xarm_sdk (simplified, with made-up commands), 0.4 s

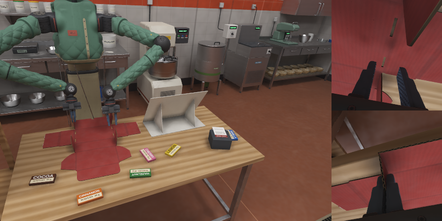R 608 -120 53, 45 -2 -89, 5 100 0, 2. L 739 114 62, 38 -2 -93, 5 100 0, 35. Base. Camera 1964 -63 841, -80 36 -48, 38 92 6
right.set_servo_cartesian([608.4, -119.7, 52.8, -179.8, 26.6, 177.4])
right.set_gripper_position(18)
left.set_servo_cartesian([739.1, 114.3, 62.3, 179.9, 22.1, 177.3])
left.set_gripper_position(270)
base.move(0.0, 0.0, 0.0)

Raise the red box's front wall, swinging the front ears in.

right.set_servo_cartesian([622.8, -121.1, 59.9, -179.8, 11.0, 177.0])
right.set_gripper_position(0)
left.set_servo_cartesian([738.9, 114.4, 62.6, 179.9, 22.1, 177.3])
